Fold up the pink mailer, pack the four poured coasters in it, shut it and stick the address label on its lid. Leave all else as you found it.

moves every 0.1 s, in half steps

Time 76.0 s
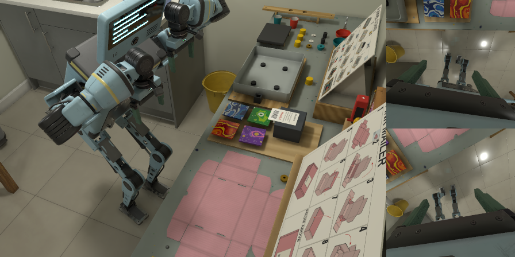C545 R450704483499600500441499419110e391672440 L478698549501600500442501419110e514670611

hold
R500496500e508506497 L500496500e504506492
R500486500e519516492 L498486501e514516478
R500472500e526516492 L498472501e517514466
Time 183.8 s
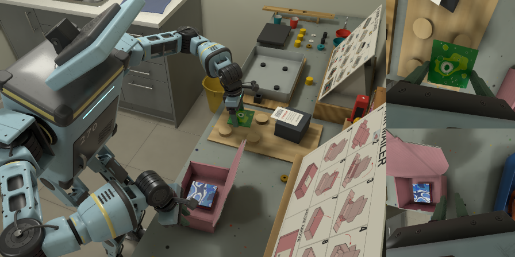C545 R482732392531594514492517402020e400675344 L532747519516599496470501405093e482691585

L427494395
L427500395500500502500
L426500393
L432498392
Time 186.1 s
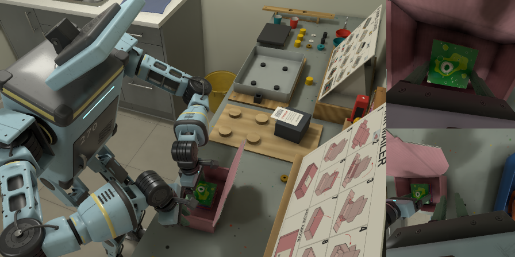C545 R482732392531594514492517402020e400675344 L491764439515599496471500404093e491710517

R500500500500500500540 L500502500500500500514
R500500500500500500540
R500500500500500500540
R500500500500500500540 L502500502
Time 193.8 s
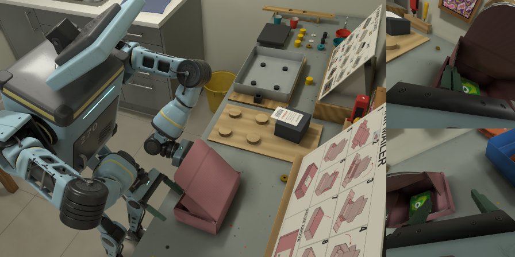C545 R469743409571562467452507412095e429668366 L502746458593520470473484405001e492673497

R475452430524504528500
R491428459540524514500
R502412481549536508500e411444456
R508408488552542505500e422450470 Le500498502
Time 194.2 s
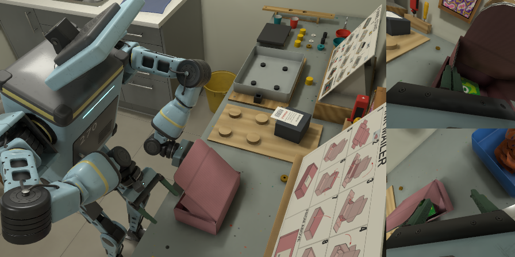C545 R466730400559577475439522424095e406653351 L502746458593521470473484405001e491673497

R518414496552546503500
R525430503548550504500
R544448513544554505500
R560470524540556506500
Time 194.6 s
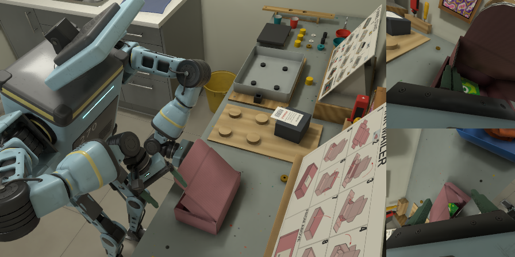C545 R474713402549586485415543470095e401647349 L502746458593520471474484405001e491673497

R565478529538556504500e555490535
R565478529538556504500
R565476529538556504500
R564482531536554507500
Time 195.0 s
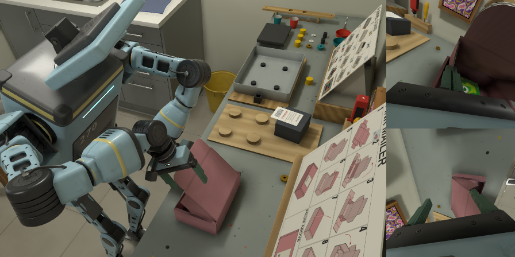C545 R488708408540591491411541520095e412646357 L502746458593521471474484405001e491673497

R554496554528540508500
R540512582519522512500
R527528599514508516500e570508569
R517536601510502518500
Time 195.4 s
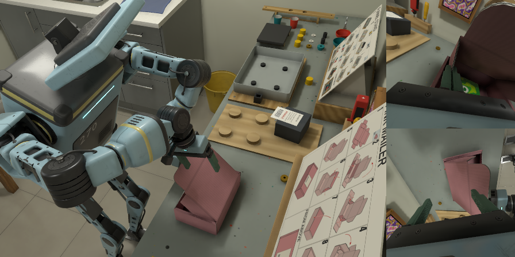C545 R496712425529596498412527539095e426648369 L502746458593520471474484405001e491673497

R501548580508500521500
R483556553511500524500
R475564528514500530500
R477568515515498532500
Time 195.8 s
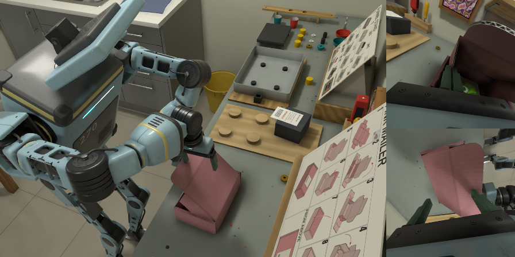C545 R493723436509599507409506541094e434656377 L502746459593520470474483405001e491674497

R485570507515498534500
R494568501515500534500
R507568494515500532500
R514568491513500530500
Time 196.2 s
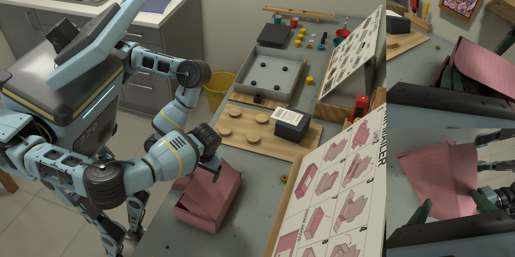C545 R493736436484597519411477540095e439669380 L502747459593521470473483405001e491674497

R513546493508500517500
hold
hold
hold
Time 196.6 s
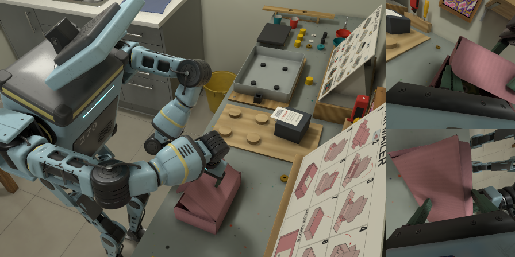C545 R494739436479596521412472539095e441674384 L502746459593521470474483405001e492673498

L502500500502498500514
hold
hold
hold
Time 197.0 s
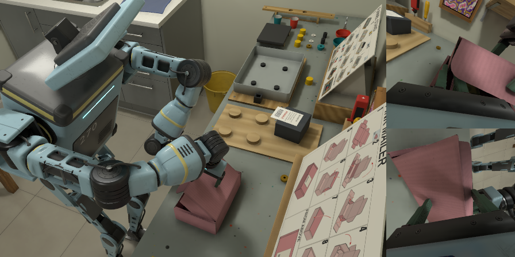C545 R494739436480596521412473539095e441674383 L502746459593521471474483405016e492673497

L481506508513504501500
L446514524531510504500e496506489
R501508496 L450510545536508515500
L492496569525498531500
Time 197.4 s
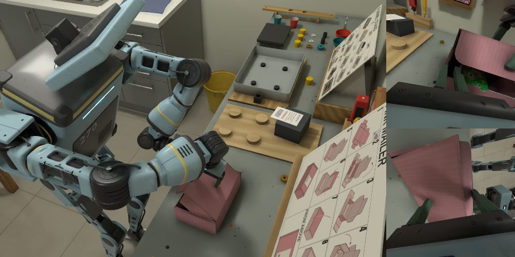C545 R494740436480596521412473539095e441674383 L494748466590534472470500405015e492673497

L520488563513494532500
L515494534
L506500507501498504500
hold
